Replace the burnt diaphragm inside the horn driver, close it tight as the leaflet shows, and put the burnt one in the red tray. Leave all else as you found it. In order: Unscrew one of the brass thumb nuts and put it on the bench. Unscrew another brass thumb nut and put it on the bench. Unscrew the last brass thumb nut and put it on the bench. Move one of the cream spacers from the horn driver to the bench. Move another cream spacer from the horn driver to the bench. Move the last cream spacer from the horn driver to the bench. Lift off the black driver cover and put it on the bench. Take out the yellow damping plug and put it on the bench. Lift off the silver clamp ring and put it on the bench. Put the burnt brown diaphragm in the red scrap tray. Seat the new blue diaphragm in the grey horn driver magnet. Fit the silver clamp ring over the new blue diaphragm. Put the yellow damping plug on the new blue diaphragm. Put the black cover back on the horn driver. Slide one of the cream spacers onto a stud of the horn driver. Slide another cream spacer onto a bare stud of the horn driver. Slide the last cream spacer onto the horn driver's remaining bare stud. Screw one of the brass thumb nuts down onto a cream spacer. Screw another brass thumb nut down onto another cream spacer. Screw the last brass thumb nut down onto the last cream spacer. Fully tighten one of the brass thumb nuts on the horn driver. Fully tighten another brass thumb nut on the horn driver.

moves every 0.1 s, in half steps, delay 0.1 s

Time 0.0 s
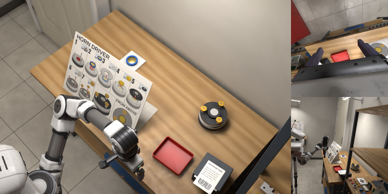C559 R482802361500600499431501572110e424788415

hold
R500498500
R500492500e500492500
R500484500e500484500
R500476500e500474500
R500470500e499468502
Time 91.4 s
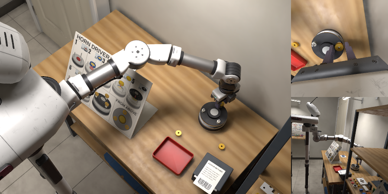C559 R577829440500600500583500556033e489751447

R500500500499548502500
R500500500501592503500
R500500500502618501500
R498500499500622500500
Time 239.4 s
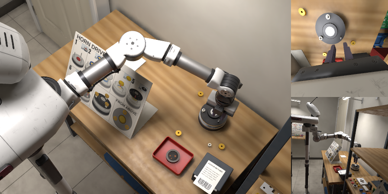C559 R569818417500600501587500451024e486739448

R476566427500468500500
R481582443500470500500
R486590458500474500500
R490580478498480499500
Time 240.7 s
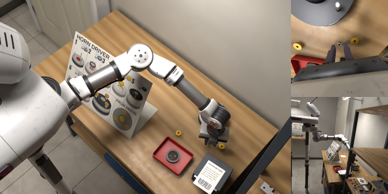C559 R564845401500600500598500479024e492750442

R500526500500500500485
R500514500
hold
R500500500
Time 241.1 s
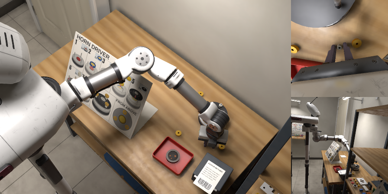C559 R564848401500600500598500479016e493752442

hold
hold
R500498500500500500496
R500482500500498500500
R501462503500494500500
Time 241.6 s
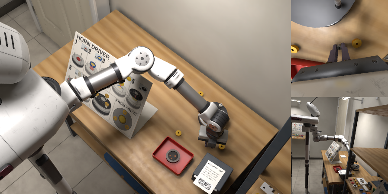C559 R564847401500600500598500479013e492751442

R506436515500482500500
R512420527500472500500
R523412545500462500500
R528420557500456500500
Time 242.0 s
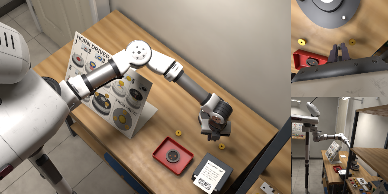C559 R566833406500600500600500497013e490743444

R533438567500454500500
R534458570500456500500
R526486555500466500500
R517508533500476500500
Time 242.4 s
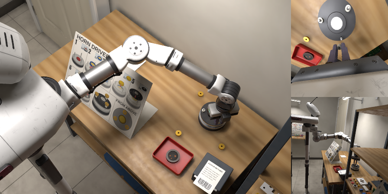C559 R572823419500600500597500526013e489741444

R506514513
R503508505
hold
R500500500
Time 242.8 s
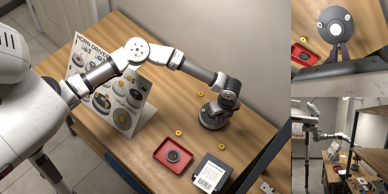C559 R573825421500600500595500531013e489742444

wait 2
R498500499
R497504501
R497508501
R498510499
R500512500
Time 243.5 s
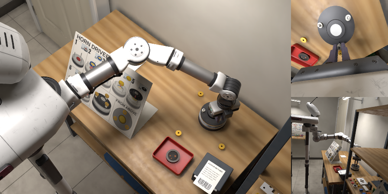C559 R573826421500600500595500531013e489743444

R500512500
R500512500
R500512500
R500512500
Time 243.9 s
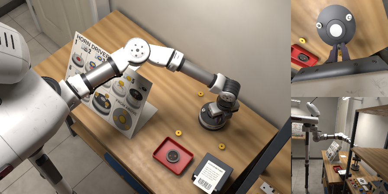C559 R573828420500600500595500531013e490744444

R500512500
R500512500
R500514500
R500512500
